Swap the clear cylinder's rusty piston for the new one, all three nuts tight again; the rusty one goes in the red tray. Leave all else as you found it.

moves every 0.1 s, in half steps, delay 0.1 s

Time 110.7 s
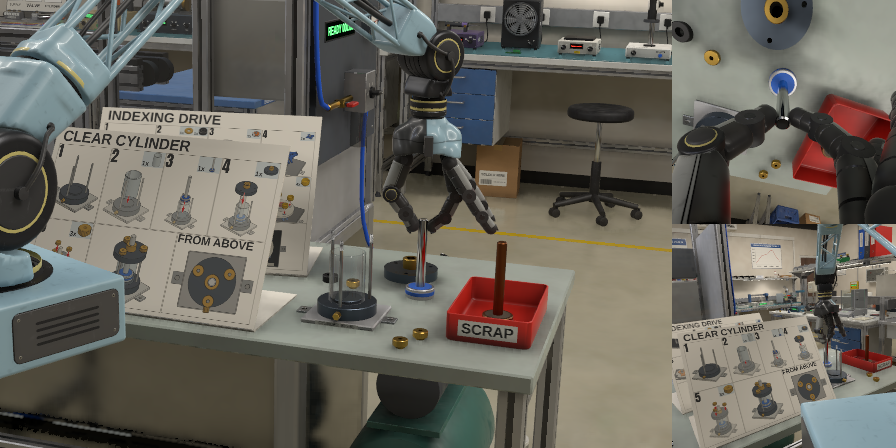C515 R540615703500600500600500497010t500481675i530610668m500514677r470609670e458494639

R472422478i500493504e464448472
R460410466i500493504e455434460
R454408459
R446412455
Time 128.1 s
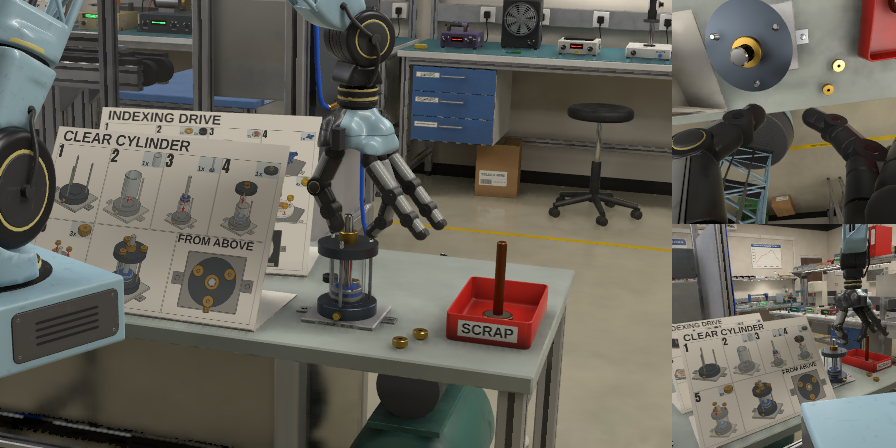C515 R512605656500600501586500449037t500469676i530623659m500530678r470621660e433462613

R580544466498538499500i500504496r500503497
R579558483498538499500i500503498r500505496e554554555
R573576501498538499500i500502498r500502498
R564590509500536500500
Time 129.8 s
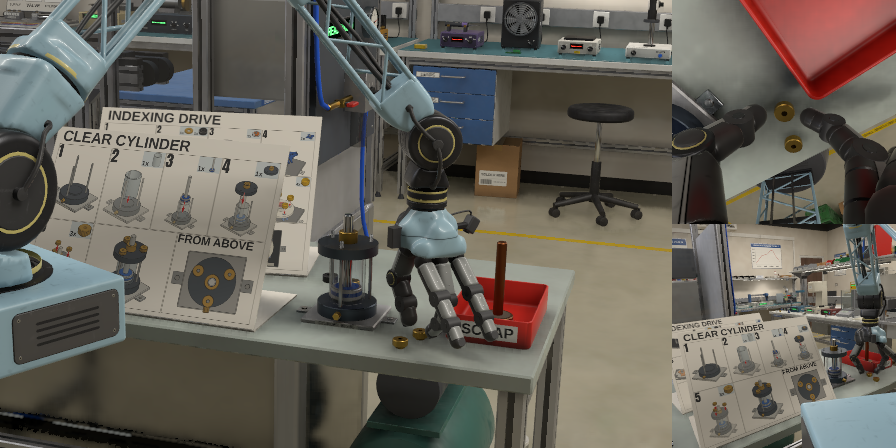C515 R537641652500600500554500416032t500470675i530624658m500526677r470624658e459489633

Rt500508498i500496503m500490497r500496503
Rt500500501i500501499m500502501r500501499
Ri500501500
Ri500503498m500508503r500503497
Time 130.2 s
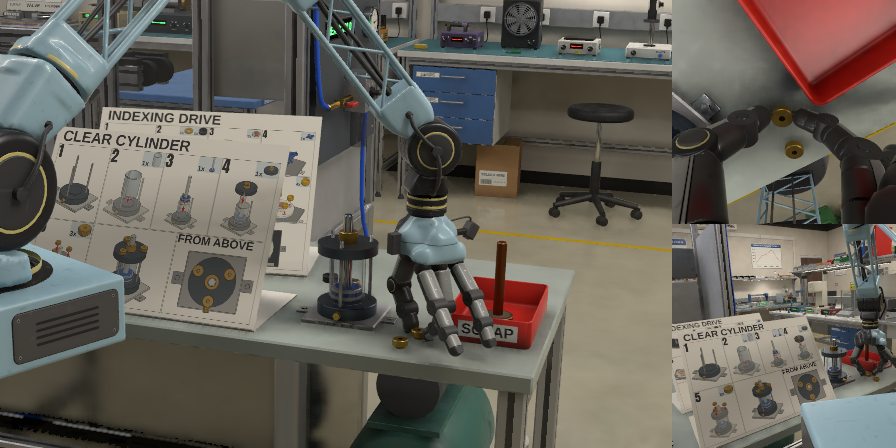C515 R537643652500600500554500416021t500475674i530621660m500519676r470619662e460490634

Ri500502498m500498501r500505495
hold
Ri500501499m500495500
Rm500495500
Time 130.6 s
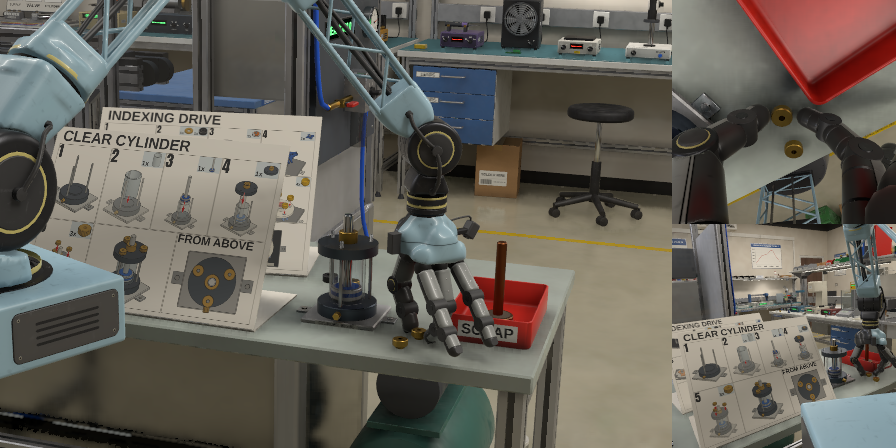C515 R537642652500600500554500416027t500473676i530624657m500523678r470619662e460489633

Rt500501500m500499500
Rt500506498i500498503m500492497r500504496
Rt500512497i500494505m500485494r500501500
Rt500514496i500493506m500481492r500496503
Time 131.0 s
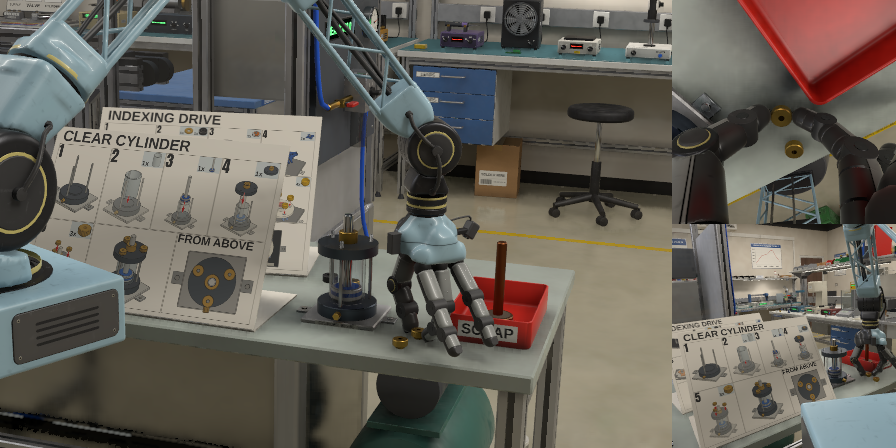C515 R537643652500600500554500416020t500475675i530624657m500517677r470619662e460489633

Ri500492506r500494505
Rt500512496i500492506m500482493r500492506
R500490500498496499500i500492506r500492505
R500470500498492499500i500492505r500493504
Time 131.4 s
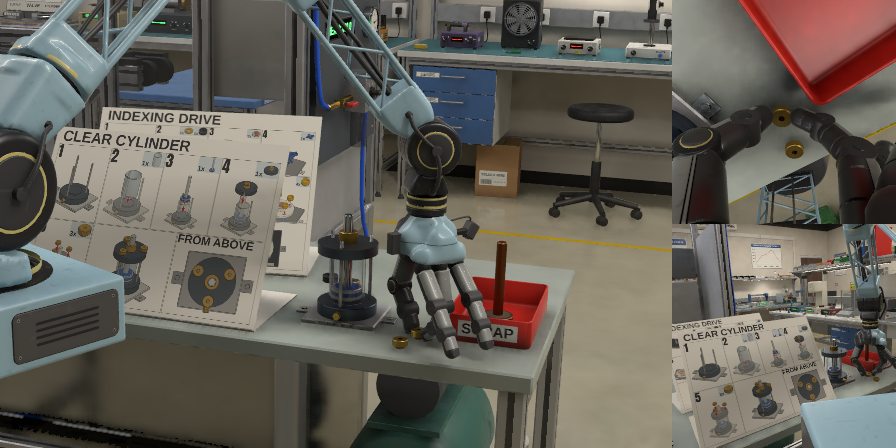C515 R537643652500600500554500416017t500477675i530615665m500516677r470612667e460489633

R497444500500484500500i500492505r500494504
R496422502500476500500i500492505r500492504
R495412503500466500500i500492505r500493504
R489412507500462500500i500492505r500496502
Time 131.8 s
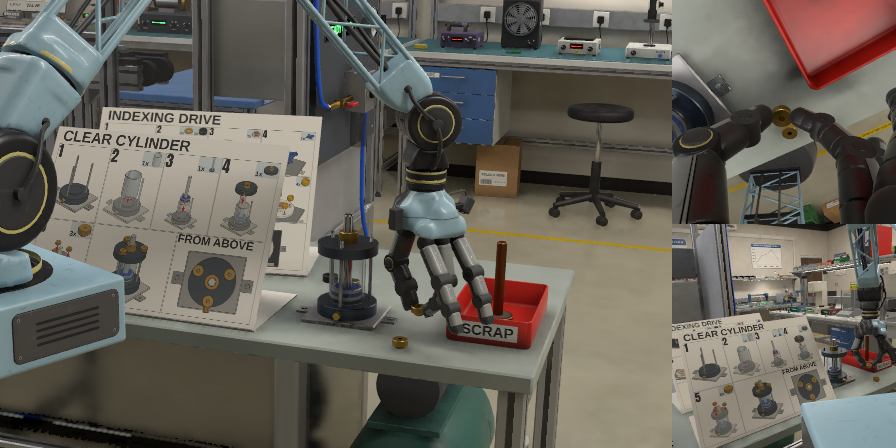C515 R536631652500600500565500424017t500477675i530605671m500516677r470603673e456484630

R485420509500460500500i500491504r500495502
R477428513499458502500
R468438521499458502500
R457448525499460502500i500498501r500497501
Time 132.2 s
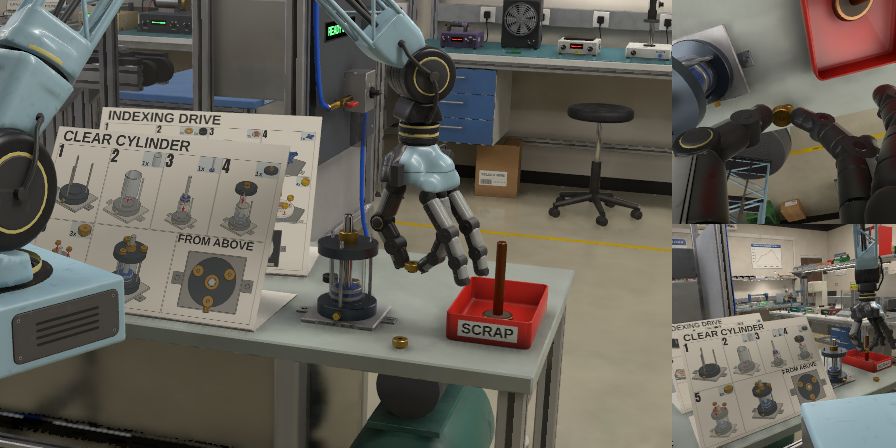C515 R533617654501600500582500442017t500477675i530596675m500516677r470597675e450474622

R448460528500460500500
R440470532500460500500
R433476534499460502500
R427478535499460502500
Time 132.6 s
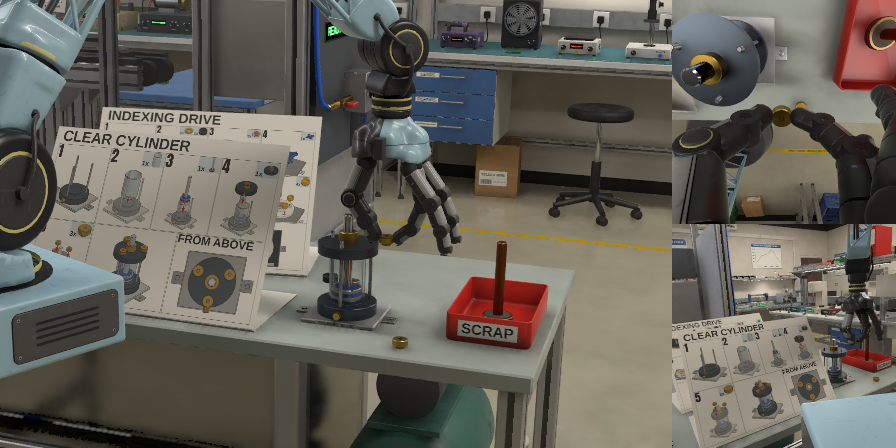C515 R522607660501600500596499471017t500477675i530594676m500516677r470595676e443467617

R427484532499464502500
R433492527500470500500
R452508519500480500500
R474520510500486500500
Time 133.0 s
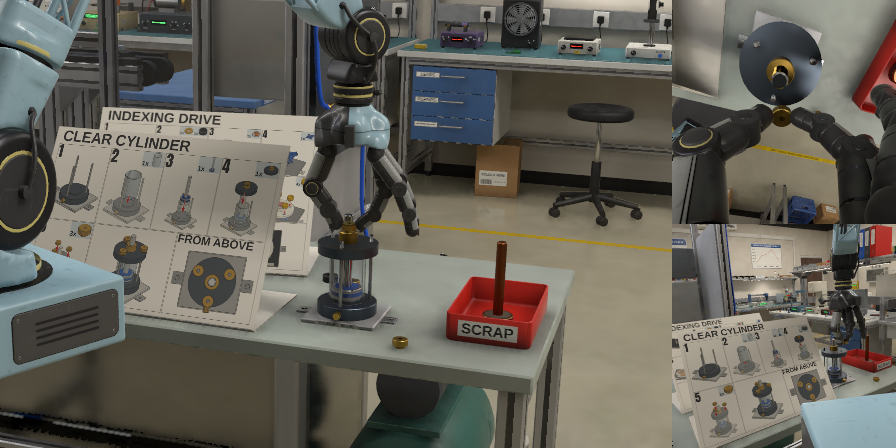C515 R509605665501600500600499493017t500477675i530594676m500516677r470595676e436463613

R490524503
R497514500500498503500
hold
hold
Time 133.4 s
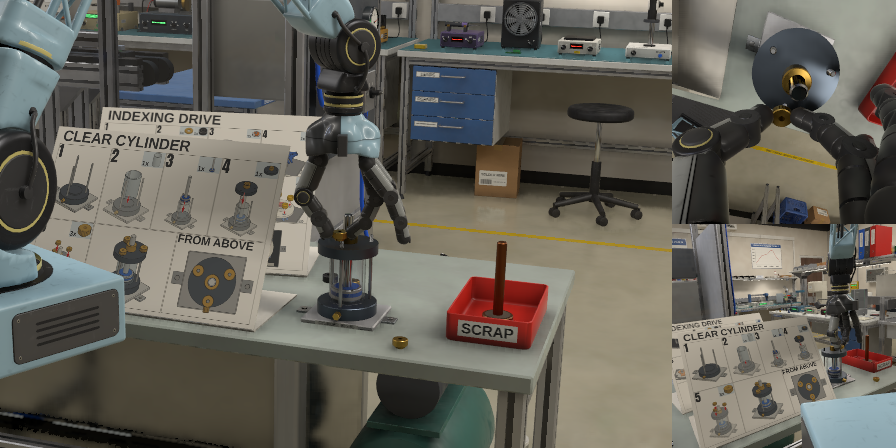C515 R505608667500600500600500499017t500477675i530594676m500516677r470595676e436464614

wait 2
R504502501
R507506501
R504508501
R503508500
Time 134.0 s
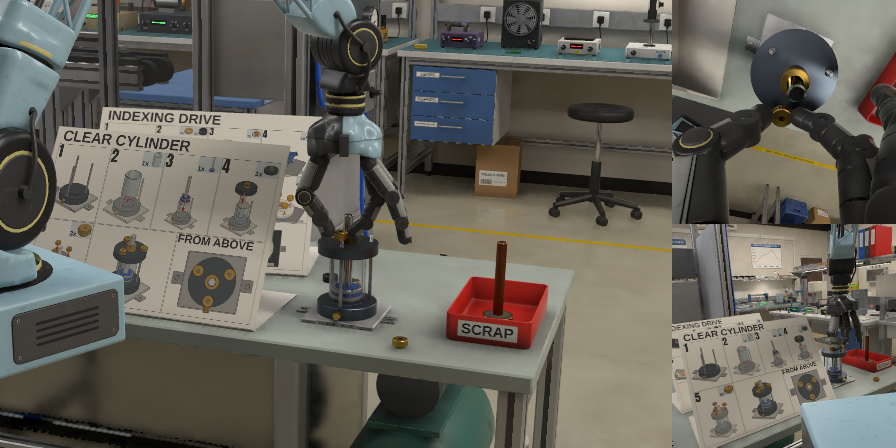C515 R506609667500600500600500499017t500477675i530594676m500516677r470595676e436464615

R500506500
R500508500
R500508500
R500506500
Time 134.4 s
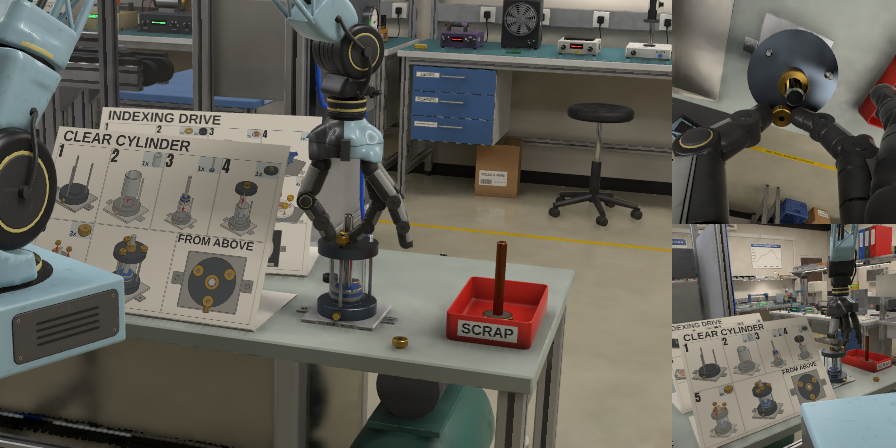C515 R506610667500600500600500499017t500477675i530594676m500516677r470595676e437465616

R500500500
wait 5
R501500498500502500500
R500500497500516500500
R500500497500530500500
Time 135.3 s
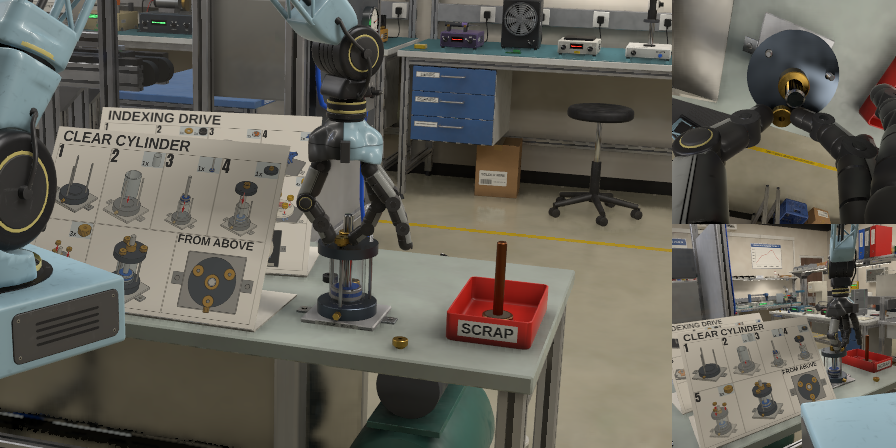C515 R506611667500600500600500498017t500477675i530594676m500516677r470595676e437465616

R500500497500540500500
R500500497500542500500
R500502497500542500500
R500502497500538500500
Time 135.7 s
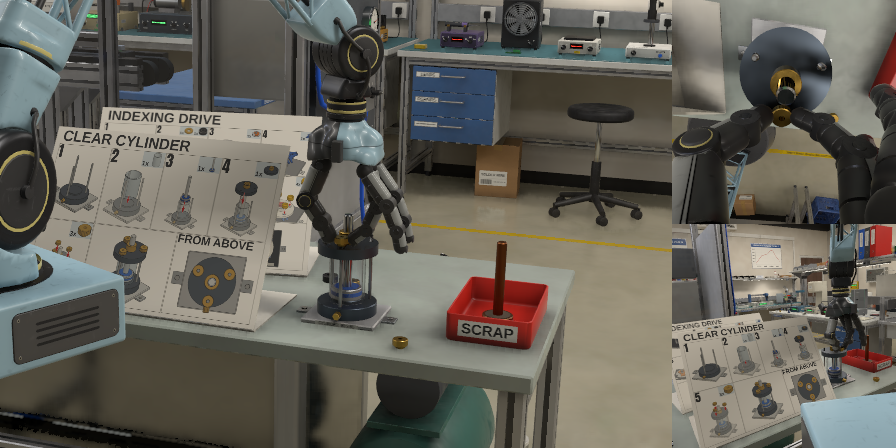C515 R506611667500600500597500478017t500477675i530594676m500516677r470595676e435465617

R498500499500526500500
hold
hold
hold
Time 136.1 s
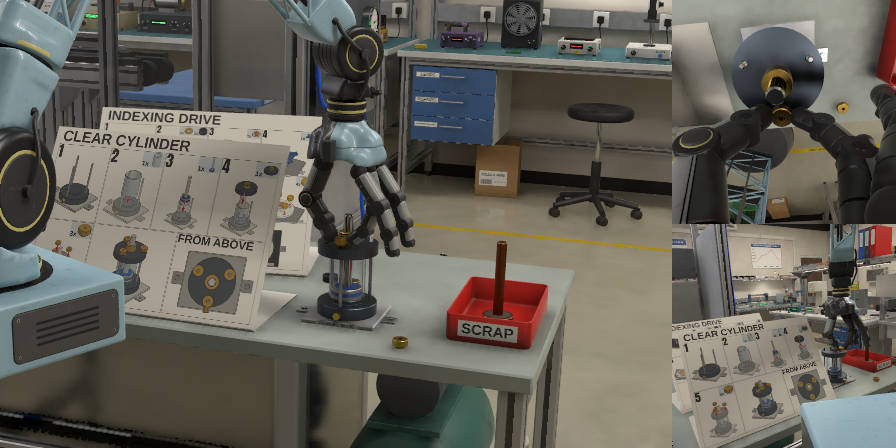C515 R506611667500600500590500456017t500477675i530594676m500516677r470595676e434466619

Rt500506498m500491497
Rt500499500m500499500
Rm500501500
R498500499500496500500t500499500
R498500499505486497500t500499500m500501500
R497500498509472495500
R495498496514466495500
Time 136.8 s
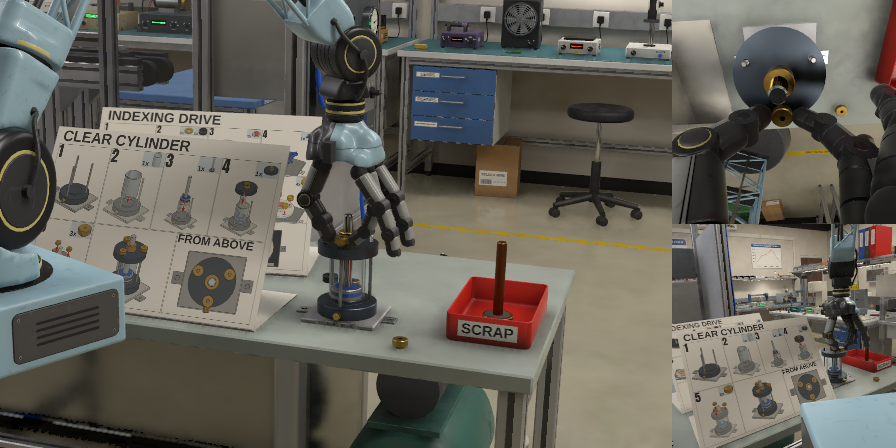C515 R506611667501600502592500462021t500475675i530594676m500519678r470595676e434465618

R491500498514466495500m500499499
R479500504510478497500t500501500m500498499
R465500506t500502500
R461500492m500494498
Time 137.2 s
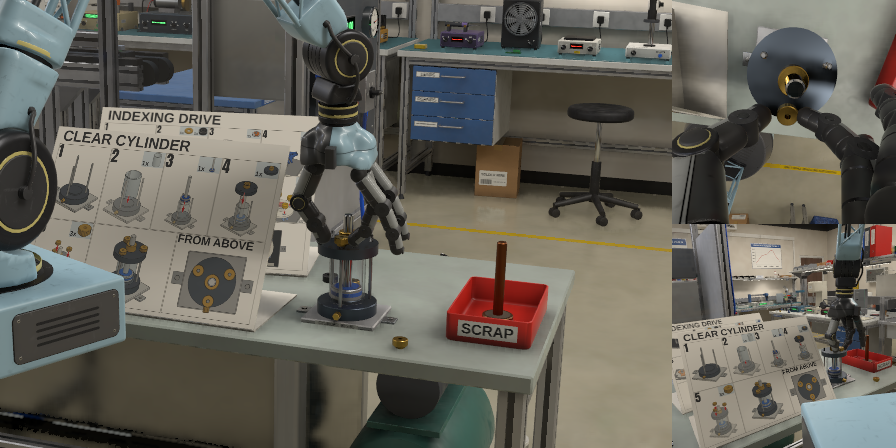C515 R504611667503599510598499480028t500475675i530594676m500526679r470595676e435462611

R468502473m500486497
R516502464m500479495
R562500472m500477494
R566502500m500485495
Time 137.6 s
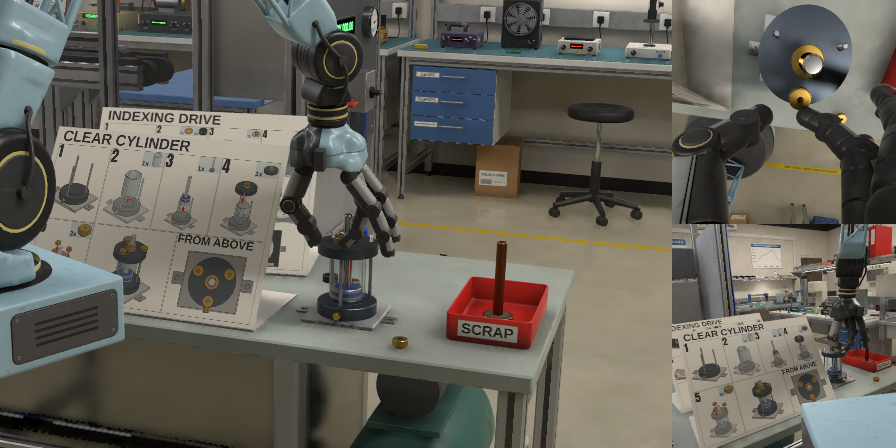C515 R501611662503599510598499481024t500476675i530594676m500523679r470595676e434460608

R533500526i500514493m500503500r500514493
R514498547t500501500i500516491m500509503r500516492
R515500555i500515492r500515492
R485502542t500509498i500508495m500506502
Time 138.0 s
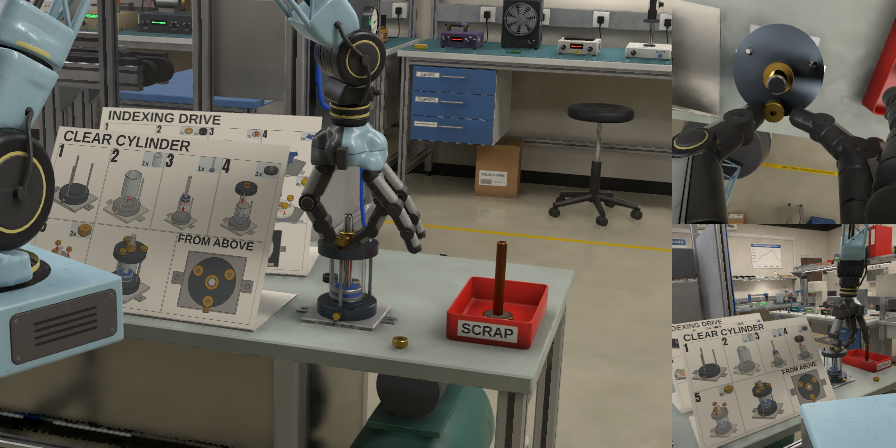C515 R508611665502599510598500482025t500468677i530604672m500516676r470605671e438463611

R446498521t500512497
R441498497t500508498i500503498r500503498
R466498479t500501500i500507495m500501500r500507495
R476502459m500493498
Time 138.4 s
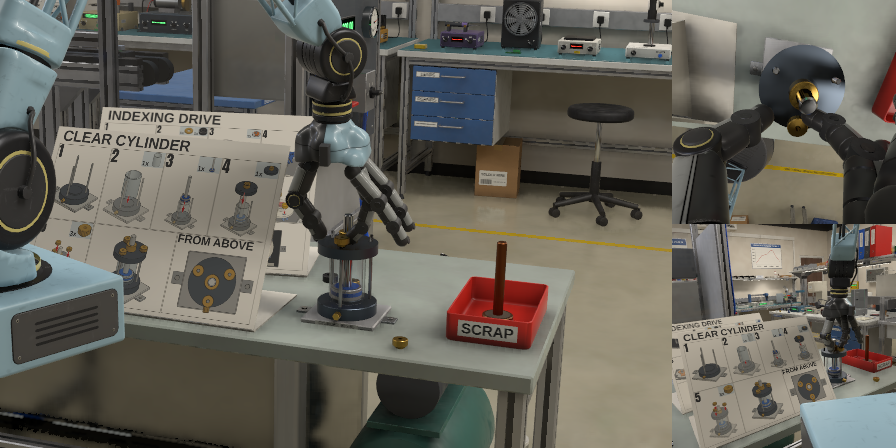C515 R502611671503599510598499481029t500477675i530612667m500529680r470612667e435462612

R477502452m500488497
R516500457t500498500m500482496
R565502472m500480495
R567502499t500499500m500490497r500501499
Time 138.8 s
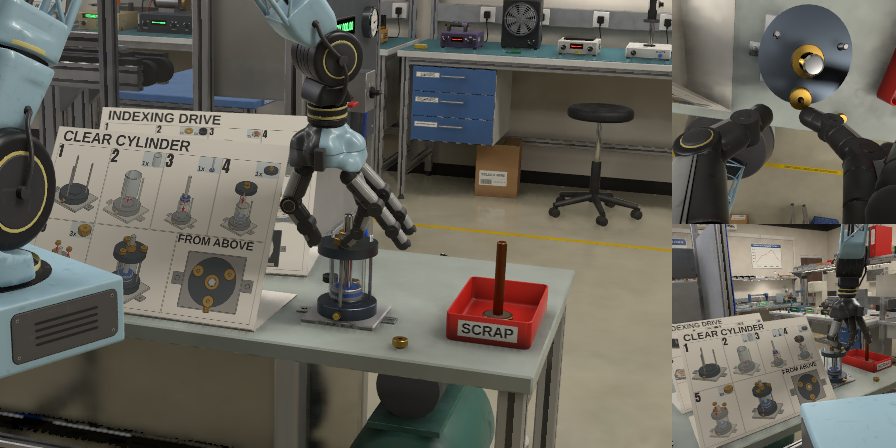C515 R503611662503599511598499481024t500476676i530618663m500523678r470618663e434460608

R535502527i500504497m500501500r500504497
R514496547m500505502r500504496
R514500554t500505499
R485500542t500510498i500501499m500503501r500501499
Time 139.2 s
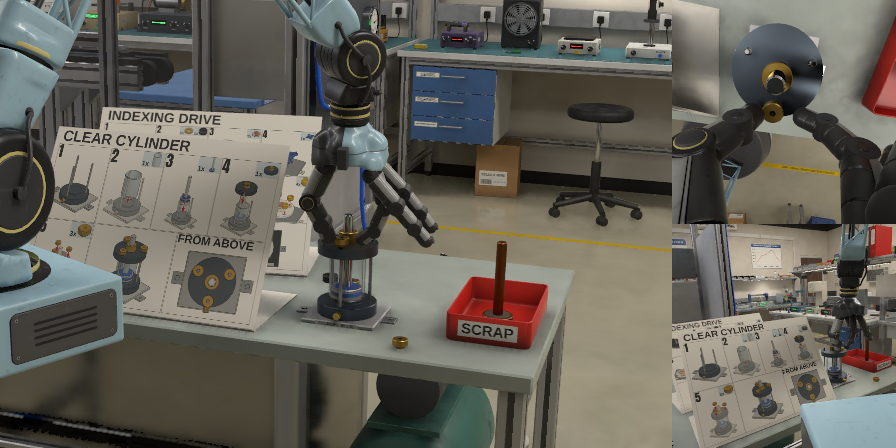C515 R509611665502599510598500481029t500467677i530621660m500520677r470622660e439463611

R444498522t500512497r500505496
R440498499t500508498r500505496
R464500477t500501500i500502498r500505496
R478502460r500501499
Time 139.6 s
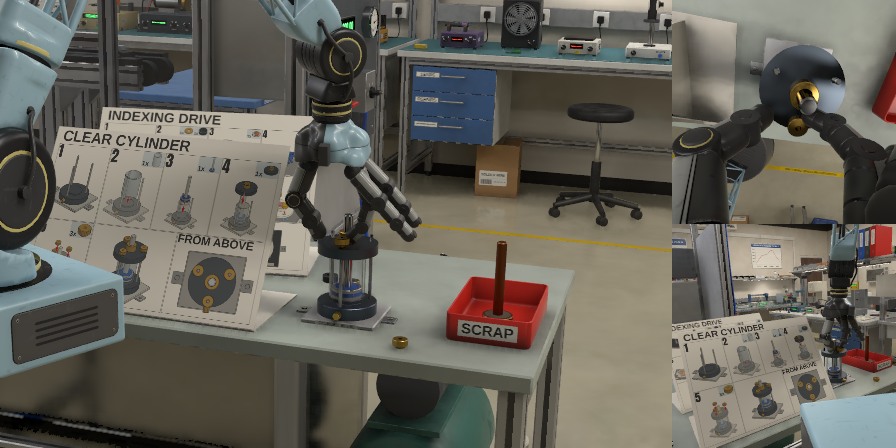C515 R502610670503599510598499481031t500477675i530622659m500531680r470623659e435462612

R477502452t500498501m500488498
R516500457m500483496
R565502469m500480495
R567502499t500499500m500489497
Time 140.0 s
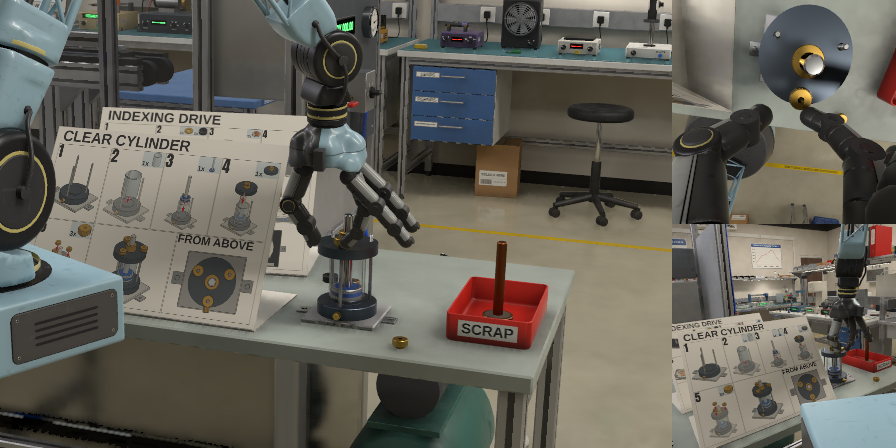C515 R503611662503599510598499480025t500476676i530623658m500524678r470623658e434460608

R535500527m500500501r500501499
R513496548m500504502
R515500555t500505499m500505502
R485502542t500509498
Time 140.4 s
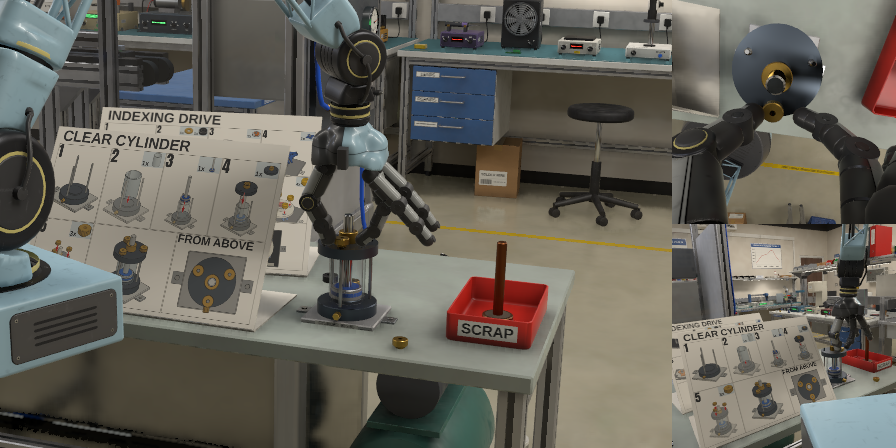C515 R509611667502599510598500481031t500466678i530624658m500520678r470624658e439463611

R444498522t500511497m500502500
R438498497
R464498477t500502500i500501499
R478502460t500499500m500493498
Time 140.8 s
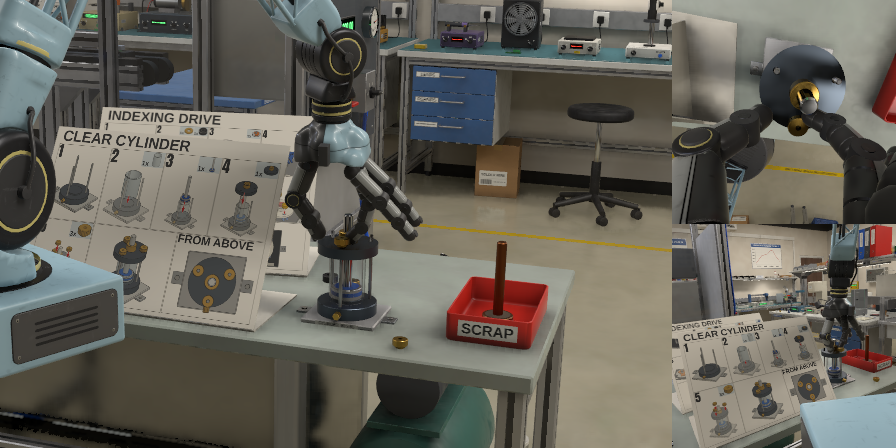C515 R502611671503599510598499480030t500476675i530624658m500529680r470624658e435462612

R478502450t500498501m500488497
R516500457m500482496
R563500471m500480495e532512505
R568502500m500491498e531520519
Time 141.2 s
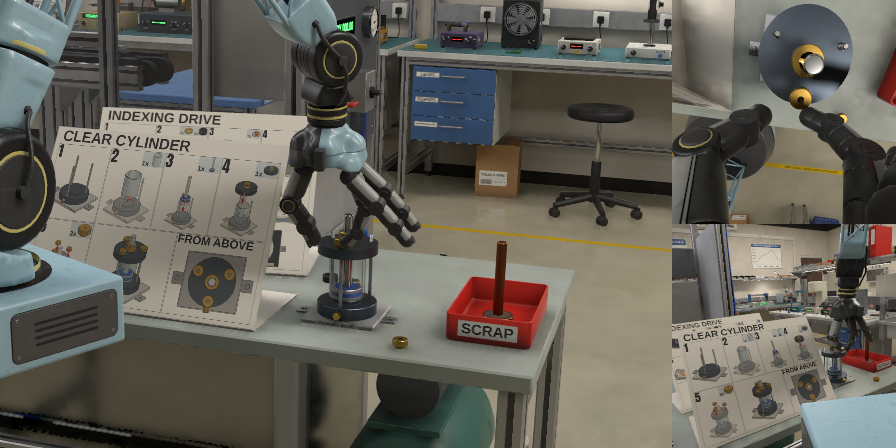C515 R501611662503599511598499480028t500475676i530624657m500527679r470624658e434460607

R535502527m500501501e517518526
R514498547m500505502e507516526
R514500554t500506498e503516528
R484502540t500510498e486504517
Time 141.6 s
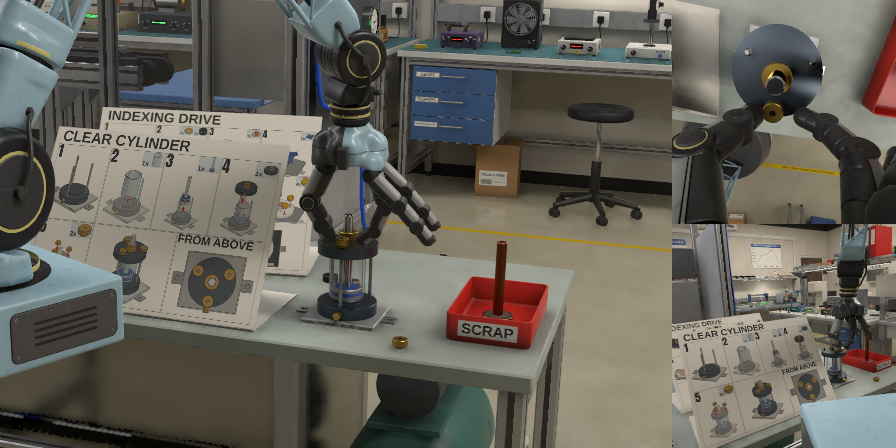C515 R509611667502599510598500481032t500466678i530625657m500521678r470624658e438463611

R444498522t500511497e469490501
R441498497r500501499e467482487
R466498476t500501500
R476502459m500493498
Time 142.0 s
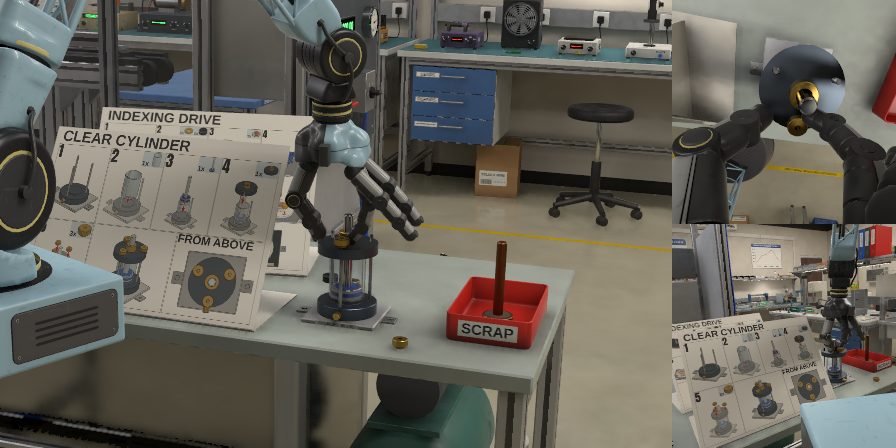C515 R502611671503599510598499480030t500476675i530625657m500529680r470624657e434462613

R474502452t500498501m500488497
R498500463m500483496
R532500479m500481495
R536500490m500488496
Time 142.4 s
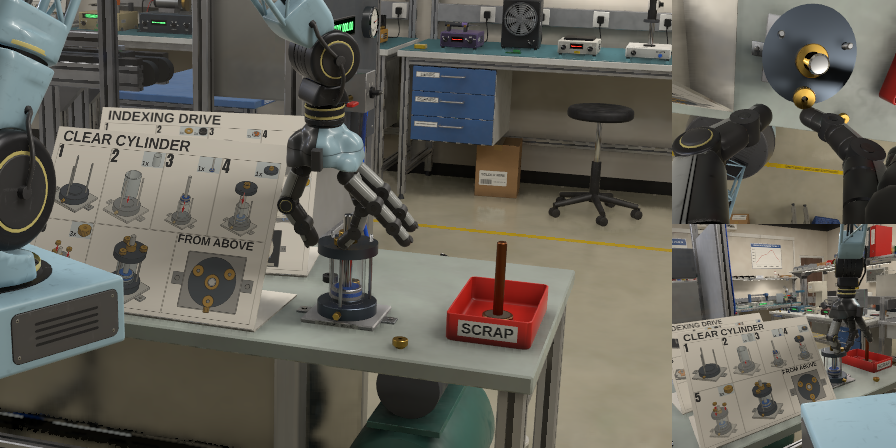C515 R501611662503599511598499480025t500475676i530625657m500524678r470625657e433460608

Rm500499500
R501500498m500504502
R500500500m500506502
hold
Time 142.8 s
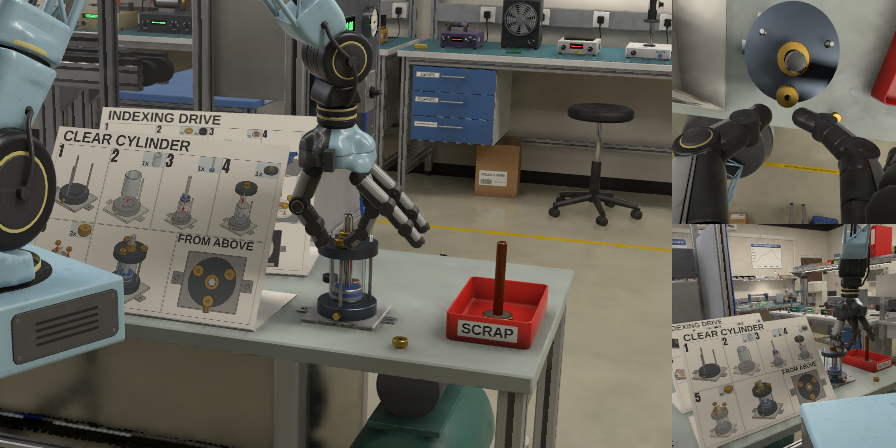C515 R504611661502599510598500480021t500475676i530625657m500520677r470625657e435460608

hold
hold
hold
hold
R498498499
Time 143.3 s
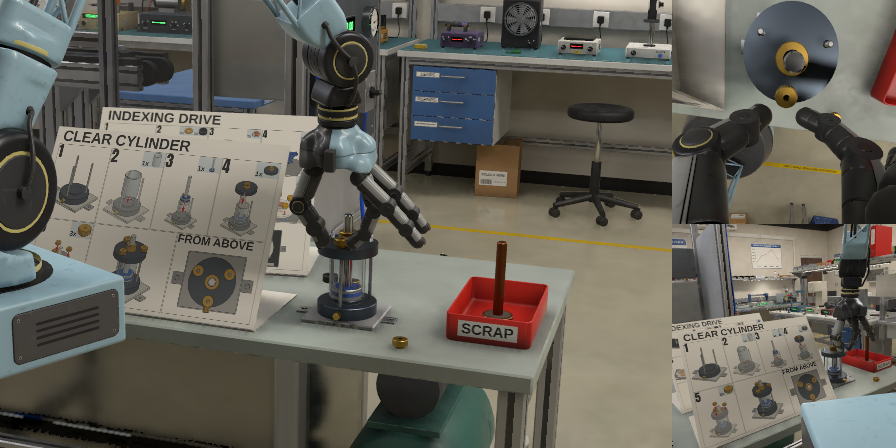C515 R504611661502599510598500480024t500475676i530625657m500523678r470625657e435460608

hold
hold
hold
R519502495
R535500494
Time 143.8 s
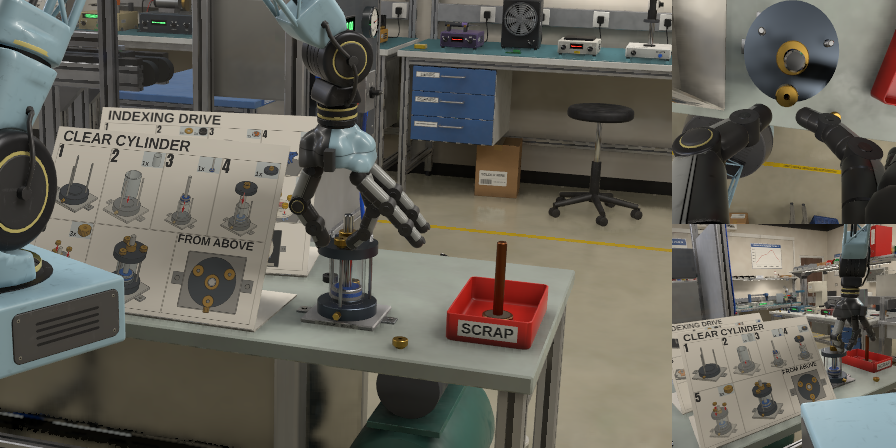C515 R504611661502599510598500480024t500475676i530625657m500523678r470625657e435460608

R533500510
R517500534
R511500547
R515502555501500498500t500504499
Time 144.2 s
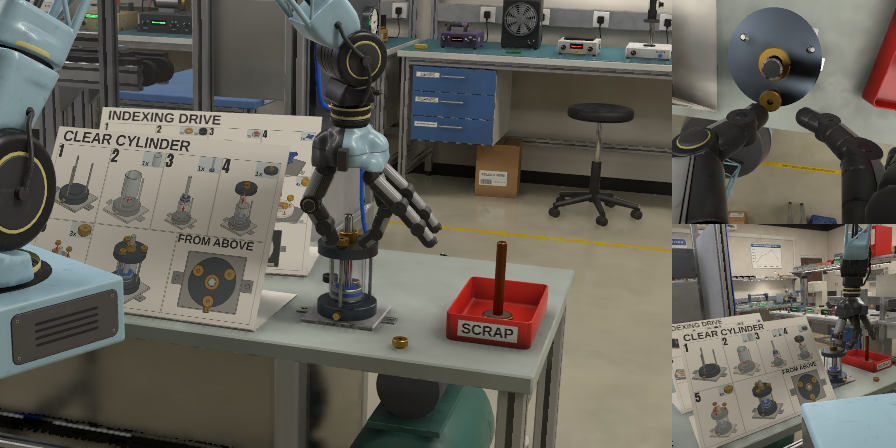C515 R509611662502600510598500481028t500471677i530625657m500523678r470625657e438462610

R485502542t500509498
R446500524t500511497
R438498497t500507498
R464500477t500501499
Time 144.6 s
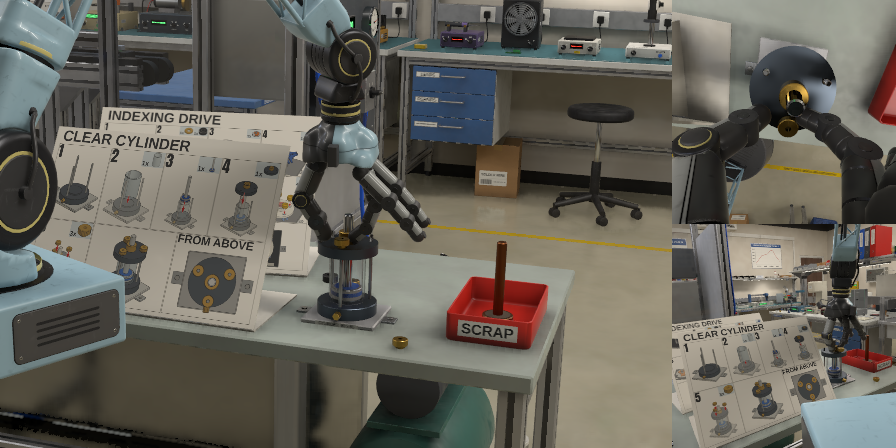C515 R503611671502599510598500481027t500475676i530625657m500526679r470625657e436463613

R478502460t500499501
R480502451t500498501m500487498
R518500458m500482497
R563502471m500480496
